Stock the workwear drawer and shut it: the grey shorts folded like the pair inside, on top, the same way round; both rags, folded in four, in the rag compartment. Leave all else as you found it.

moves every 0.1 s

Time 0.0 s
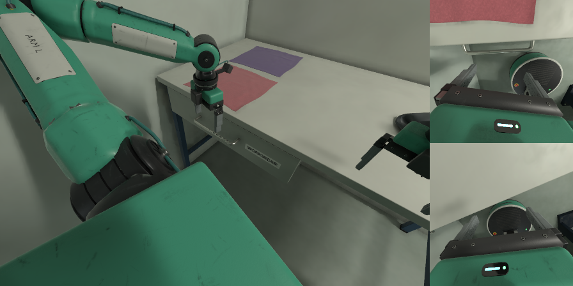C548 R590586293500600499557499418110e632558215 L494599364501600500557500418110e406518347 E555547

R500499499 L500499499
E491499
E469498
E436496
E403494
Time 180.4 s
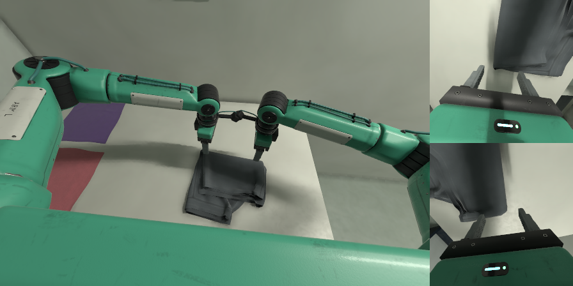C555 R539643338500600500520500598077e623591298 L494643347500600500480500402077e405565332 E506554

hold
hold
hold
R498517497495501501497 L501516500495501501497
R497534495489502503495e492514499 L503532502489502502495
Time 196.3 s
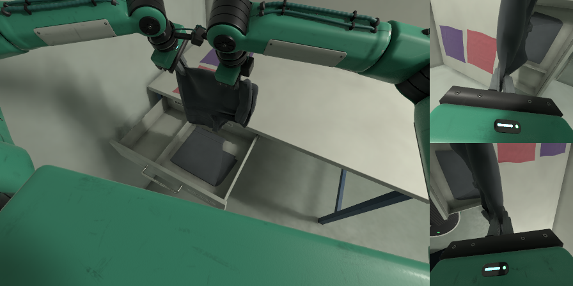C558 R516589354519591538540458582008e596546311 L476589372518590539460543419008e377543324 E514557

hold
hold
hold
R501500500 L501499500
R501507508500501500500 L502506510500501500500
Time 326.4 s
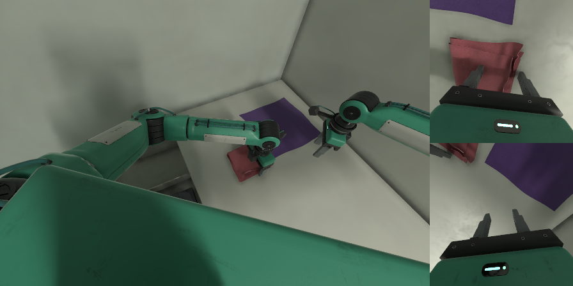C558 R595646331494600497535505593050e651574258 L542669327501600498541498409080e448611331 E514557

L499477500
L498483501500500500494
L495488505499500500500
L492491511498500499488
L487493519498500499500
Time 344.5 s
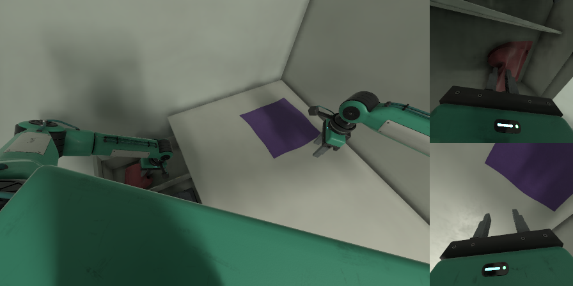C558 R595647332494600497535505593050e651574259 L413706332442579481428439468018e380603313 E514557

L510497504501500498500
L513497506
L515496506501500498503
L515493506502500495500
L513491505504500492500
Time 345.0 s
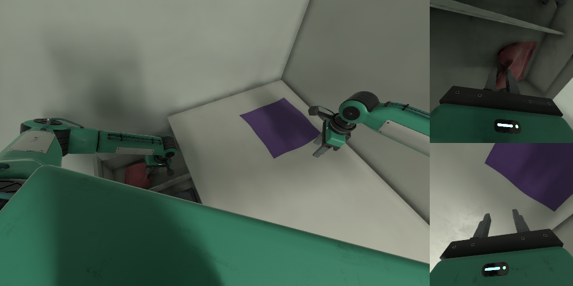C558 R595647331494600497535505593050e651574259 L420704335445582483425443466021e382603314 E514557

L511488504504500491500
L508484503504500492506
L505481502504500491500
L502479500504500490504
L500475499505500489500
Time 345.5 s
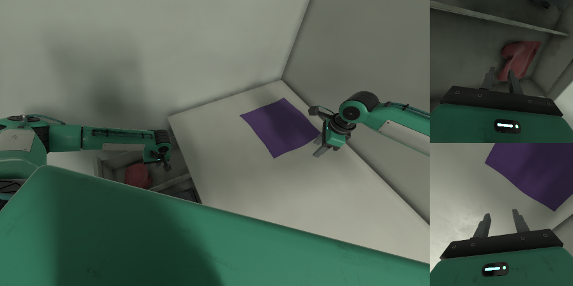C558 R595647331494600497535505593050e651574259 L424695337460591490417459463031e373596311 E514557

L499472499505500489504
L497468498505500489500
L495466497504500489504
L492462496504500490500
L491462495504500491500
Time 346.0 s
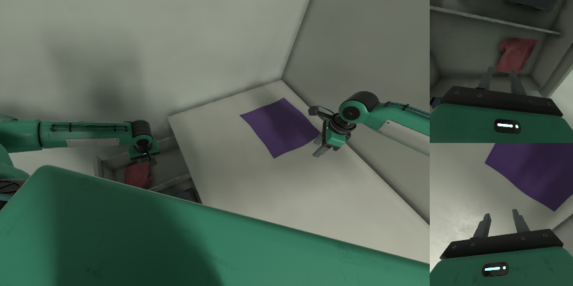C558 R595647332494600497535505593050e651574259 L422678336479598499410480460039e359582300 E514557

L493476496503500494500
L498492498
L500499499
hold
L499503499500500500503
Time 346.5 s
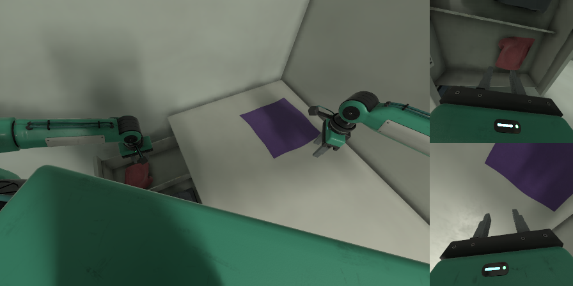C558 R595647332494600496535505593050e651574259 L421672335485599501410486460039e355577295 E514557

L496519499500502499500
L492536500500504498504
L491543500500504498500
L491541500500505498503
L493537500500505498500e508513506
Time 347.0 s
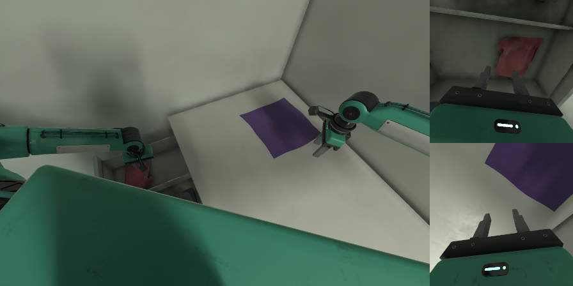C558 R595647332494600497535505593050e651574259 L417689335487599501407489466049e357583296 E514557

L494533500500505498504
L496527500500505498500
L497522499500504499500
L499518499
L500515500501501500500
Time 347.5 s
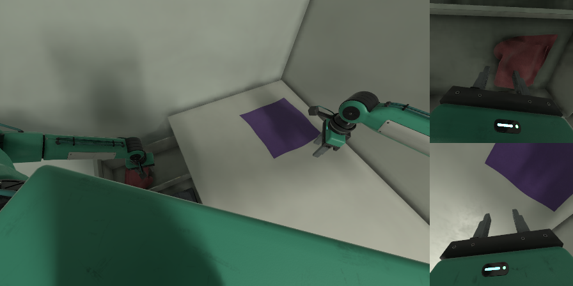C558 R595647332494600497535505593050e651574259 L415704336490599502404491473053e360588298 E514557

L501513499
L500512499
L500510499
L500508500
L500505499
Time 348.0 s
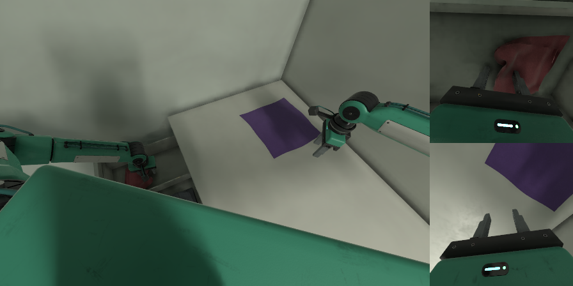C558 R595647332494600497535505593050e651574259 L415711336490599502404491473052e362592299 E514557

L500503499
hold
hold
L497503498499500501491
L494503497499500502483
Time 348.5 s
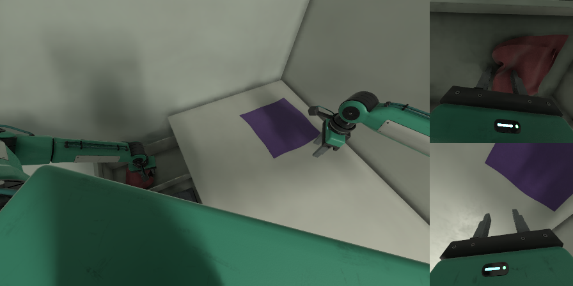C558 R595647332494600497535505593050e651574259 L415711336491600502404491473036e362592299 E514557

L491503497
L490503496500500503490
L489503496499500504500
L491503497499500503490
L491503497499500503500
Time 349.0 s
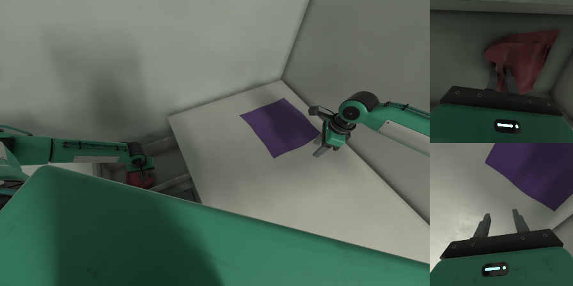C558 R595647332494600497535505593050e651574259 L411711335487599501404487473017e362592299 E514557

L494503497500500503493
L495502497500500503500
L496503498500500502495
L496503498499500502495
hold
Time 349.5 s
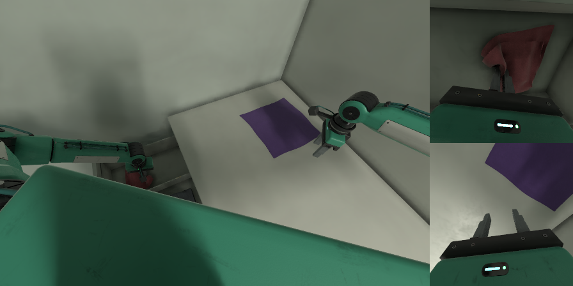C558 R595647332494600497535505593050e651574259 L410711335483598500405483474006e362592299 E514557

L498503498500500501500
hold
hold
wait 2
L495498495501498498500
L491492492502495496500
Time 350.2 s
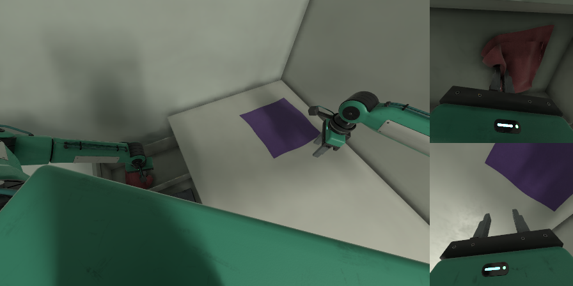C558 R595647332494600497535505593050e651574259 L409710334483599500405484473005e361591298 E514557

L491487492502494495500
L493484493502495495490
L495482494503495494500
L495481495503495494500
L497479496502495495500
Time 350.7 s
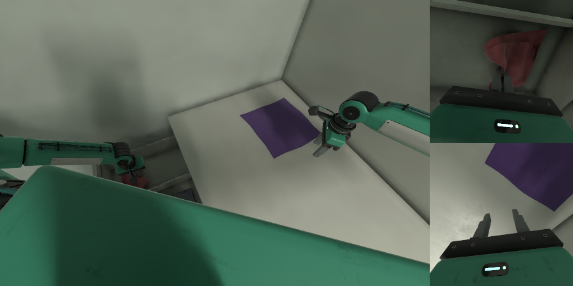C558 R595647332494600497535505593050e651574259 L405702331493600504407495463004e354582291 E514557

L498478497502495495500
L499475498502497496500
L500471499502499497500
L501467499501500497500
L501466498501500497500
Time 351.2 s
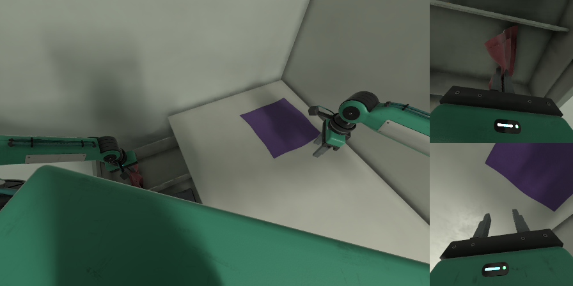C558 R595647332494600497535505593050e651574259 L405688330500600507409503458004e349571285 E514557

L500470498501500497500
L501477499501500497500
L505485501501500497500
L510491504502500497500
L517494507502500497500
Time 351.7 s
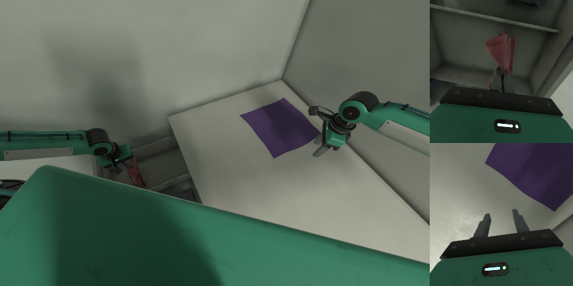C558 R595647332494600497535505593050e651574259 L407677331505599510409509459004e346565280 E514557

L523495509501500497500
L528495511501500498500
L531496512501500498500
L532496513501500497500
L531497513502499497500
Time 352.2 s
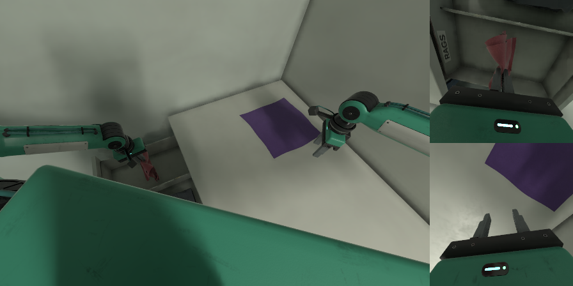C558 R595647332494600497535505593050e651574259 L422675337510599511410514459004e350572287 E514557

L527498511502500497500e511512518
L523498509
L520498508501500498500
L517499506
L515500506501500498500
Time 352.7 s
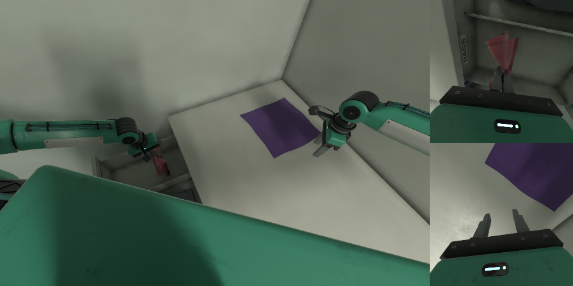C558 R595646332494600497535505593050e651574259 L434674343513598513411518459004e354577295 E514557

L514500505501500498500
L514501505501500498500
L513501505
L512502504501500499500
L511502504501500498500
